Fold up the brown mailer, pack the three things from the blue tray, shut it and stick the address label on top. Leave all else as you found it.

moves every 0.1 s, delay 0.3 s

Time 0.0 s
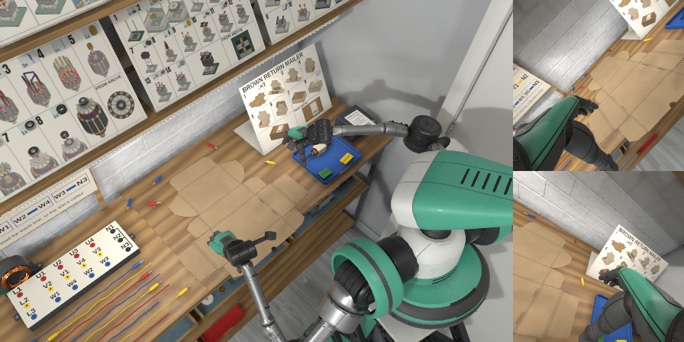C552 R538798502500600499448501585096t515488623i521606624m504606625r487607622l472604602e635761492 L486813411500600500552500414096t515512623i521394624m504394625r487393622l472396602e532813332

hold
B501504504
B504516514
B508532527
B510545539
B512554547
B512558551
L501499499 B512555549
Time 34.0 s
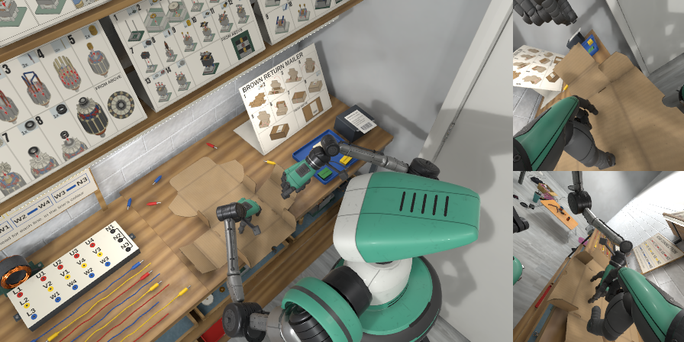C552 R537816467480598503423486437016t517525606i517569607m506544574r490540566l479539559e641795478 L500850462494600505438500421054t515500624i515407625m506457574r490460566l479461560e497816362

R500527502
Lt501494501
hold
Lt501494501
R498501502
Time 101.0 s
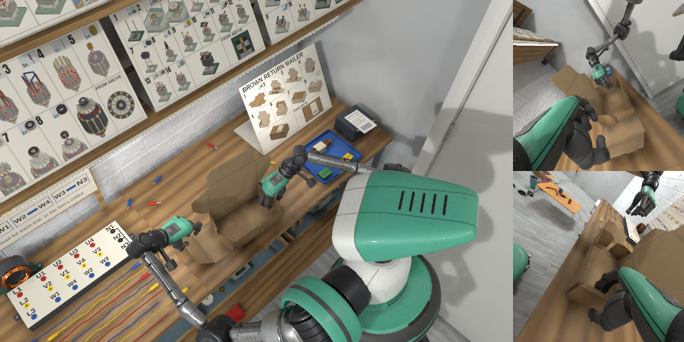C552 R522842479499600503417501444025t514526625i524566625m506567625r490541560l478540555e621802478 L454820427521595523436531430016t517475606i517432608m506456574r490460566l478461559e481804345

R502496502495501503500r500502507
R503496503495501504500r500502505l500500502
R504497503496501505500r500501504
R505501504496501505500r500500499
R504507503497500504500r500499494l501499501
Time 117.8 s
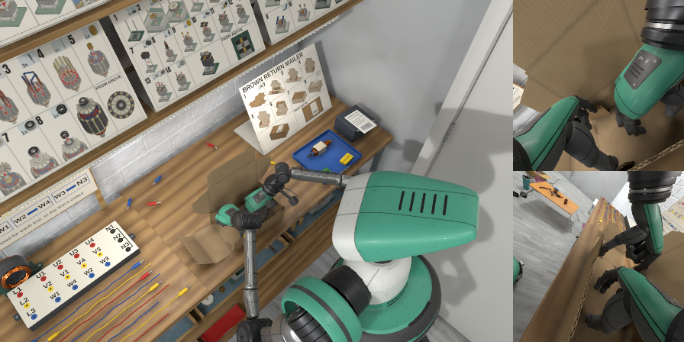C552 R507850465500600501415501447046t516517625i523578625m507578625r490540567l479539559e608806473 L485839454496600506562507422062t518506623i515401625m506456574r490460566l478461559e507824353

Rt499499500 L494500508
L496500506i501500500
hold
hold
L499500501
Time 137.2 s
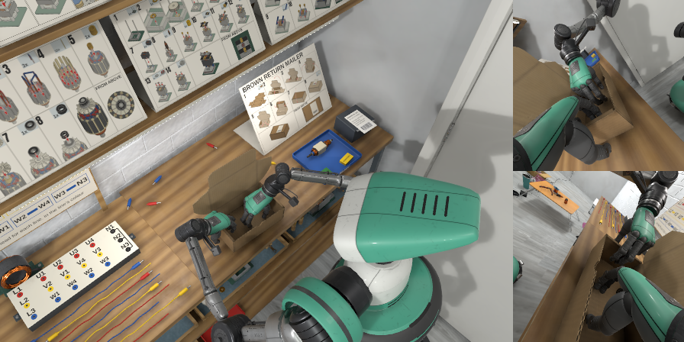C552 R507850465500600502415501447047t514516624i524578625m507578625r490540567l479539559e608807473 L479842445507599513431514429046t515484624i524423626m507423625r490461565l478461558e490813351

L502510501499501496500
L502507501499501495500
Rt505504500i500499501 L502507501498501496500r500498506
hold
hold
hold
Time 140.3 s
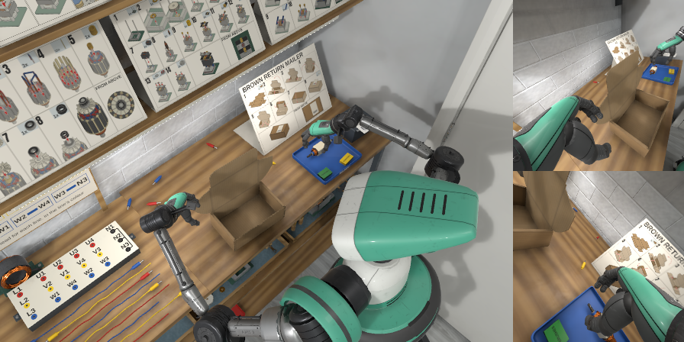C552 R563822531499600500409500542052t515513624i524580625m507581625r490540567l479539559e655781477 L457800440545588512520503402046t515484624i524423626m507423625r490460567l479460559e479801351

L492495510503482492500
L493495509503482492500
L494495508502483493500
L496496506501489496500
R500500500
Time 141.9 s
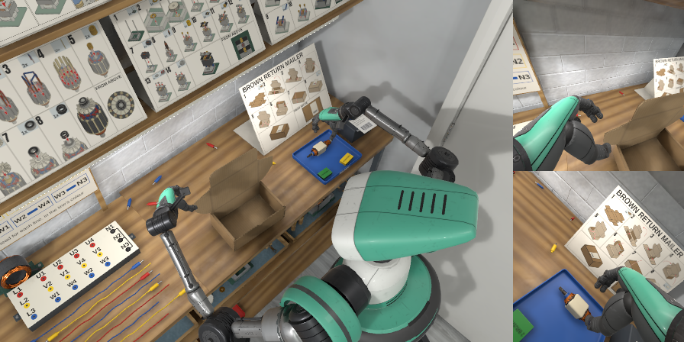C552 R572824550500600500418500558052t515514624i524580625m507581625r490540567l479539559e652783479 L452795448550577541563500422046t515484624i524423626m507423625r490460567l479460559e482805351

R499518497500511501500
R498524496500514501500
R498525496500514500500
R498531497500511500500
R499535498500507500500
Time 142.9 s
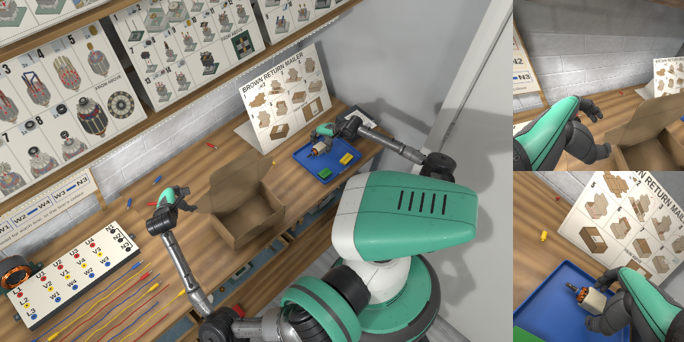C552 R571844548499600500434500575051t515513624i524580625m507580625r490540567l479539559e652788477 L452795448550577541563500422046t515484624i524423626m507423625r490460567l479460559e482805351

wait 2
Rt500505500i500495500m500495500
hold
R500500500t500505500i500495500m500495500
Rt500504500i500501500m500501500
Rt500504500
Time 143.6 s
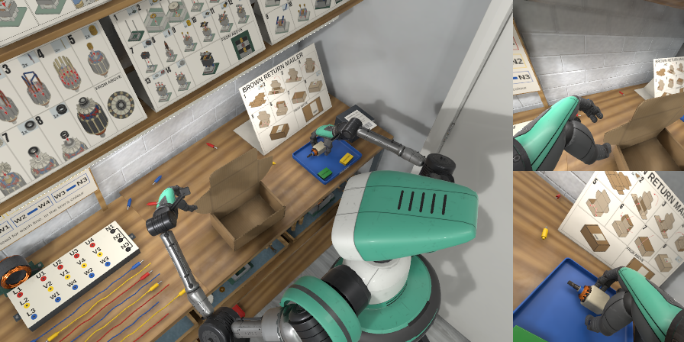C552 R571845548499600500434499575047t515515625i524578625m507578625r490540567l479539559e652788476 L452795448550577541563500422046t515484624i524423626m507423625r490460567l479460559e482805351

Rt500504500
Rt500504500
Rt500504500
Rt499504500
Rt499504500
Rt500504500
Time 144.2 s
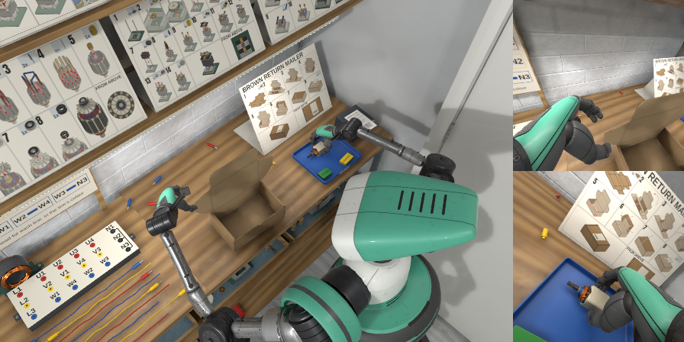C552 R571845548499600500434499575040t516522625i524578625m507578625r490540567l479539559e652788476 L452795448550577541563500422046t515484624i524423626m507423625r490460567l479460559e482805351

Rt500504500
Rt500504500
Rt500502499i500499500m500498500r500500499
Rt501511497i499494500m500494499r500500497l500500498
Rt502520493i499489498m499489497
Rt503527490i499486498m499487496r500500497l501500497
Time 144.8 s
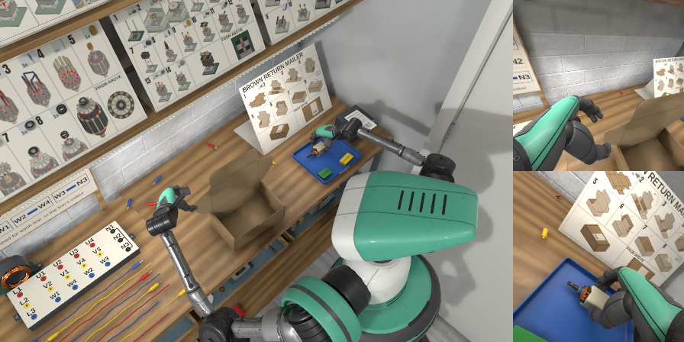C552 R571845548500600500434499575034t515528625i524577625m507577625r490540566l479539559e652788476 L452795448550577541563500422046t515484624i524423626m507423625r490460567l479460559e482805351

Rr500500497
Rt503527490m500487496r500500497l501501498
Ri499487497r500500497l500500498
Rr500500497l500500498
Rl500500498
R500499500r500501497l500501498
R500495500
R500476500
R498455497500501500500r499501498l500501498
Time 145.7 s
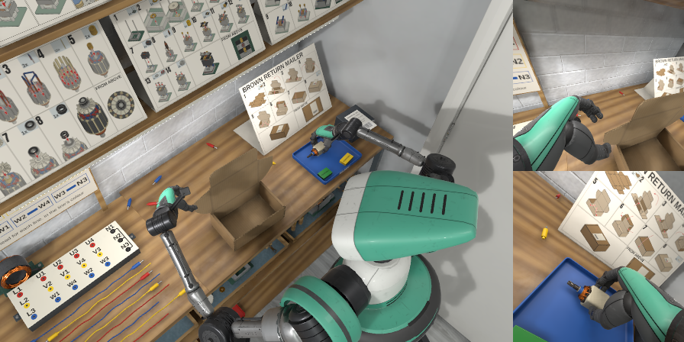C552 R571845548499600500434499575030t515530624i524575625m507575625r490540560l479540554e652788476 L452795448550577541563500422046t515484624i524423626m507423625r490460567l479460559e482805351

R492448484500503500500
R484456468500505500500
R478470456500506500500
R475481450500507500500
R474489447499508500500
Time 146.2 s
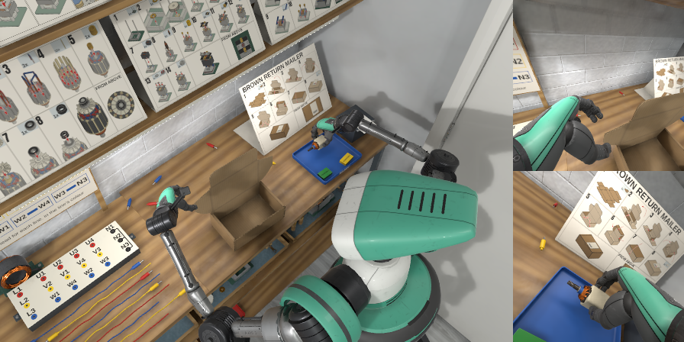C552 R570832546500600500436500576030t515530624i524575625m507575625r490542556l478541551e654784477 L452795448550577541563500422046t515484624i524423626m507423625r490460567l479460559e482805351

R473489447499509501500
R473489447499508501500
R473489447500508500500
R472489447500508500500e468522505
R470490448499508500500e460523505
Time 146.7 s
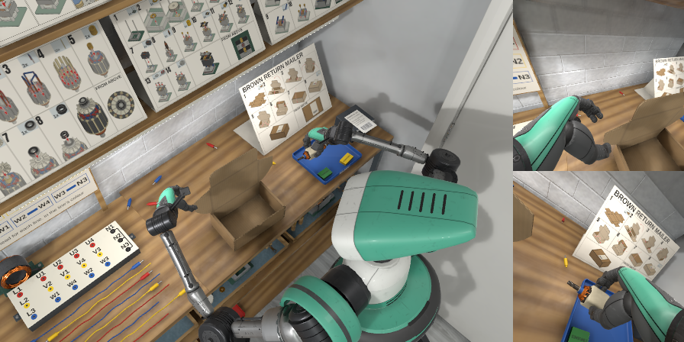C552 R558823522500600500446500584030t515530624i524575625m507575625r490542556l478542551e653784477 L452795448550577541563500422046t515484624i524423626m507423625r490460567l479460559e482805351

R465492453499506500500
R459494457499505499500
R454496463
R450497466500502500500
R449498468500501500500
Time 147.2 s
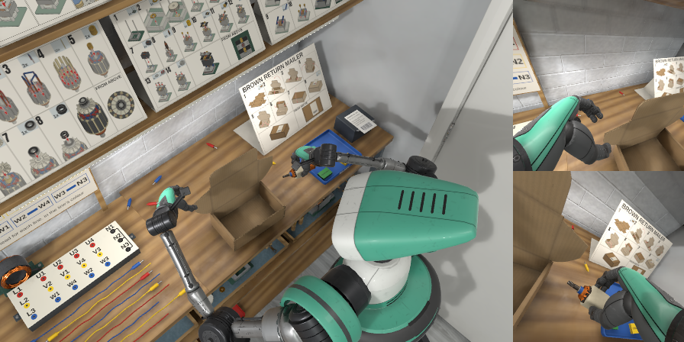C552 R544819496499600500458499591030t515530624i524575625m507575625r490542556l478542551e637796479 L452795448550577541563500422046t515484624i524423626m507423625r490460567l479460559e482805351

R449498468500502500500
R451500469e445500487
R453506470500501500500e452499485
R464523477500501501500e470504485
R477540485e489512486
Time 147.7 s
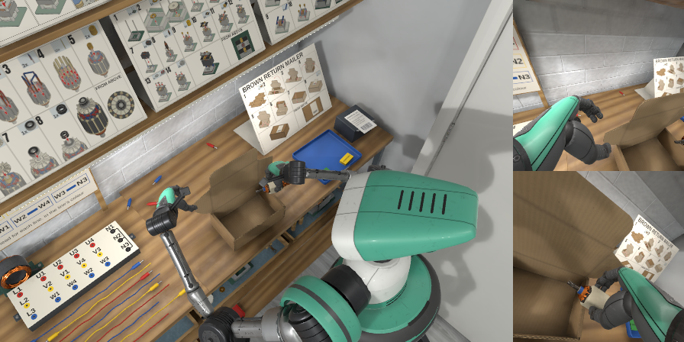C552 R520818479500600500462500593030t515530624i524575625m507575625r490542556l478542551e605803475 L452795448550577541563500422046t515484624i524423626m507423625r490460567l479460559e482805351

R490553494e504516488
R497554498e510516490
R501541500e511512494
R502524500
R502509500
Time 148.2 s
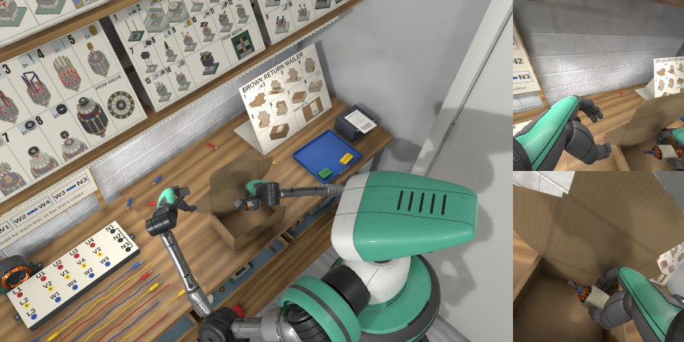C552 R503836469500600500464500593030t515530624i524575625m507575625r490542556l478542551e593808467 L452795448550577541563500422046t515484624i524423626m507423625r490460567l479460559e482805351

R501502500500500500500
R501499500
hold
hold
R501500500t501514496i499493499m499493499r500501500
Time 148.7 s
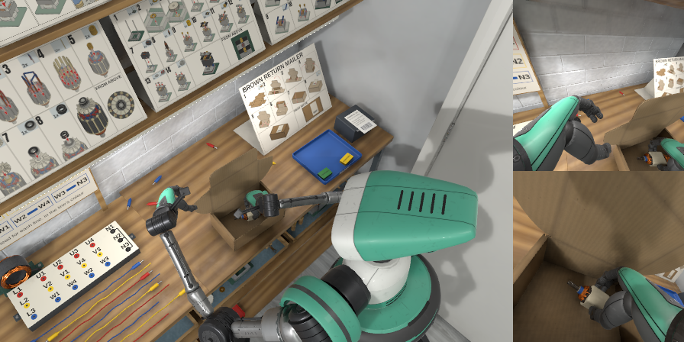C552 R504845469500600500464500593030t515530624i524575625m507575625r490542556l478542551e595810466 L452795448550577541563500422046t515484624i524423626m507423625r490460567l479460559e482805351

Rt501500500i500499500m500499500r500500499
Rt500499500i500501500m500501500r500499500
Rt500499500i500502500m500502500r500499500
Rt500499500i500502500m500502500
Rt500498500i500503500m500503500r500501500
Rt500489500i500505500m500505500r500499502l500499503
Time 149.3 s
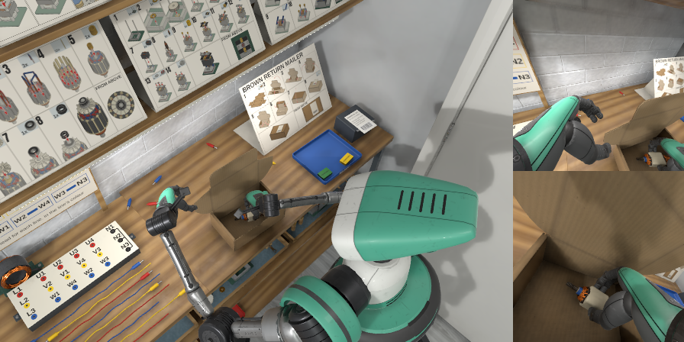C552 R504845469500600500464500593034t515527625i524576625m507577625r490541556l478542551e595810466 L452795448550577541563500422046t515484624i524423626m507423625r490460567l479460559e482805351

Rt500489500i500504500m500503500r500499506
Ri500501500m500501500r500499505l501498506
Ri500498500m500498500
Ri500497500m500497500r500501504l500500503
Rl500500502
Rl500500502
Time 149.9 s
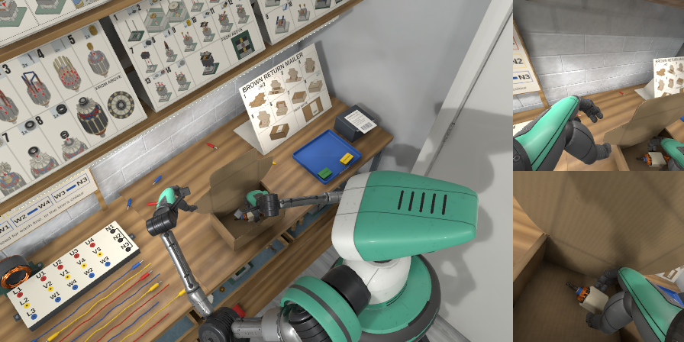C552 R504845469500600500464500593049t515517625i524581625m507581625r490540561l478540554e595810466 L452795448550577541563500422046t515484624i524423626m507423625r490460567l479460559e482805351

R500499500r500500502
hold
R500496500
R500478500r500499501
R500458500
R502446501
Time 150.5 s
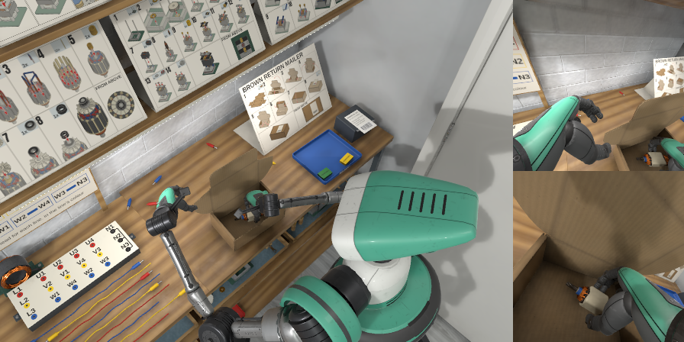C552 R504845469500600500464500593048t515516624i524579625m507579625r490541565l478539559e595810466 L452795448550577541563500422046t515484624i524423626m507423625r490460567l479460559e482805351

R506448503e493483511
R519457510500498500500e508486516
R533470518500496500500e527491519
R544485524500495499500e543496518
R547493527500494499500
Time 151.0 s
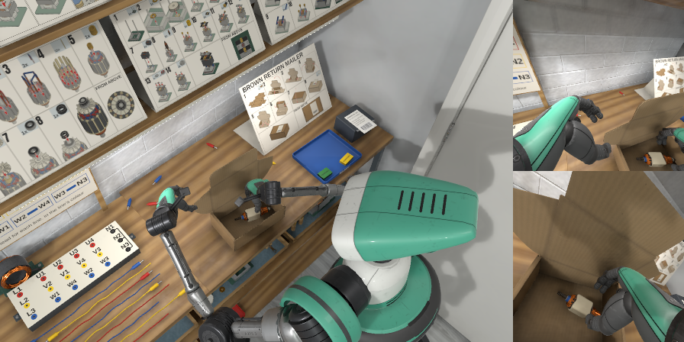C552 R505826470499600500464499593048t515516625i524579625m507578625r490540566l478539559e592805469 L452795448550577541563500422046t515484624i524423626m507423625r490460567l479460559e482805351

R548498527500494500500
R548498527500494500500
R548499527500494499500
R547500529500494499500
R546503530500494500500e564474500
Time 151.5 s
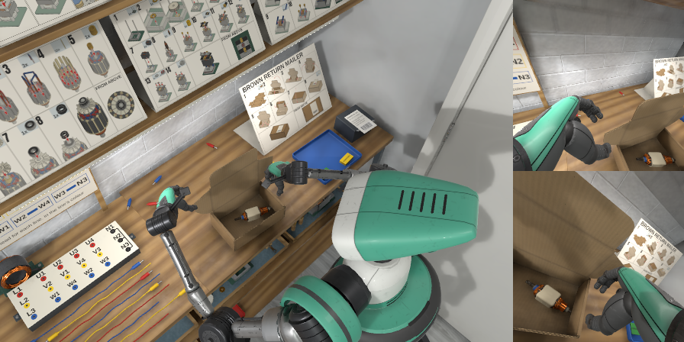C552 R525818481499600500456499590048t515516625i524579625m507578625r490540566l478539559e613802478 L452795448550577541563500422046t515484624i524423626m507423625r490460567l479460559e482805351

R544506532500494500500e563467496
R542510534500494500500e558461493
R541512535500494500500e552455490
R541514535500494500500e544446490
R540513535500494500500
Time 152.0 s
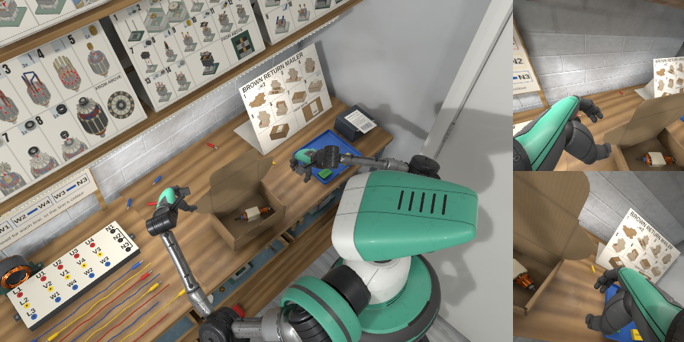C552 R548819496500600500446500584048t515516625i524579625m507578625r490540566l478539559e644791479 L452795448550577541563500422046t515484624i524423626m507423625r490460567l479460559e482805351

R539513535500493500500
R537511533501494500500
R524506522501496500500
hold
R501501500
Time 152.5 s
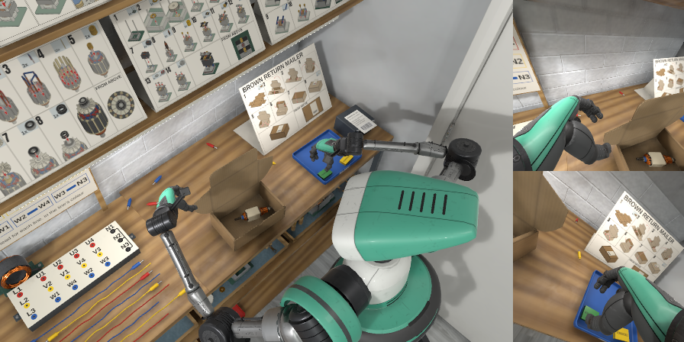C552 R568826514500600500437500578048t515516625i524579625m507578625r490540566l478539559e665764474 L452795448550577541563500422046t515484624i524423626m507423625r490460567l479460559e482805351

hold
hold
R500517500500499500500t500501500i500499500m500499500
R500535500500498500500
R500546500
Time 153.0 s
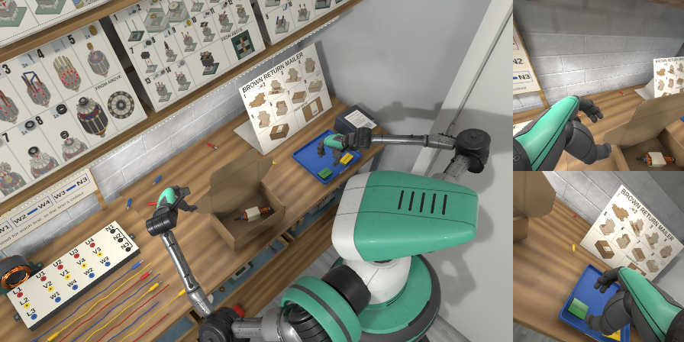C552 R574827519500600500435500576048t515516625i524579625m507578625r490540566l478539559e667755473 L452795448550577541563500422046t515484624i524423626m507423625r490460567l479460559e482805351

R500543500500499500500
R499533500
R500521499
R501513499
Rt500499500
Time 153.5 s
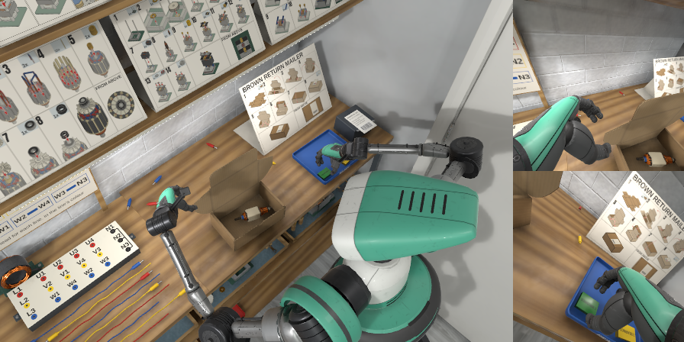C552 R574843520500600500433500574046t515516625i524578625m507578625r490540566l478539559e666766473 L452795448550577541563500422046t515484624i524423626m507423625r490460567l479460559e482805351

hold
hold
Rt499498500
Rt500502500i500497500m500497500
Rt500505500i500495500m500495500
Rm500495500
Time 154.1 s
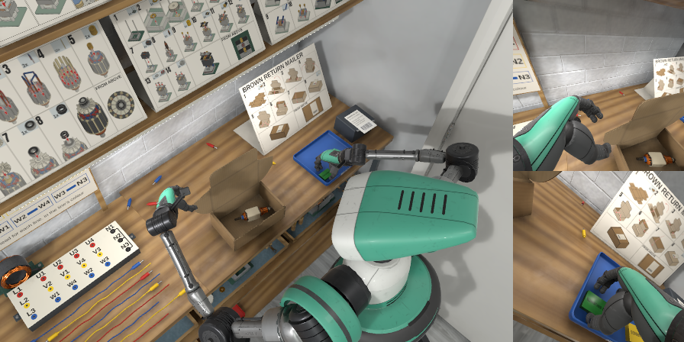C552 R574848519500600500433500574045t515517624i524578625m507578625r490540566l478539559e665771473 L452795448550577541563500422046t515484624i524423626m507423625r490460567l479460559e482805351

Rt500504500i500495500m500495500
Rt500504500i500495500m500495500
Rt500504500i500495500m500495500
Rt500504500i500495500m500495500
Rt500502500i500499500m500499500
Rt500506499i499498500m500498499r500500499
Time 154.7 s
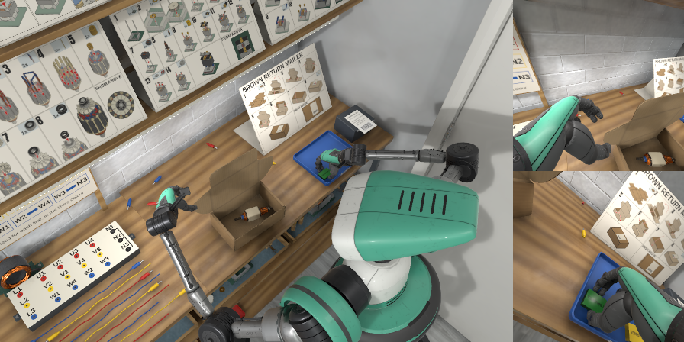C552 R574848519500600500433500574033t515522624i524571625m507571625r490540566l478539559e665771473 L452795448550577541563500422046t515484624i524423626m507423625r490460567l479460559e482805351

Rt501511497i499497499m499496498r500500497l501500497
Rt501513497i499495499m499495498
Rt501513497i499493498m500493498r500500497
Rt500512498m500493498r500500497l501500498
Rr500500497l500500498
Ri500494499r500500497l500500498
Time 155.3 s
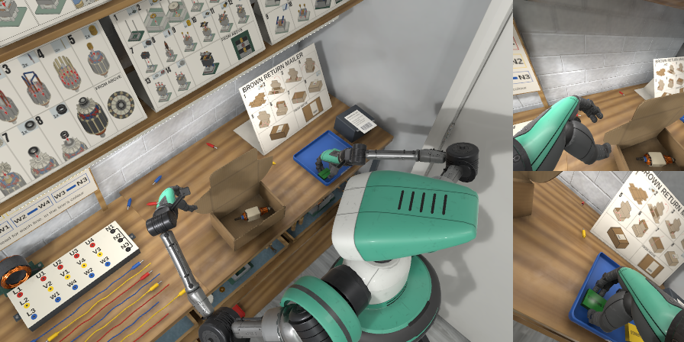C552 R574848519500600500433500574029t516524624i523569626m506569625r490540564l479539557e665770473 L452795448550577541563500422046t515484624i524423626m507423625r490460567l479460559e482805351

Rr500500497l500500498
R500488500
R499467500r500501497l500501498
R494452495
R484451486500501500500
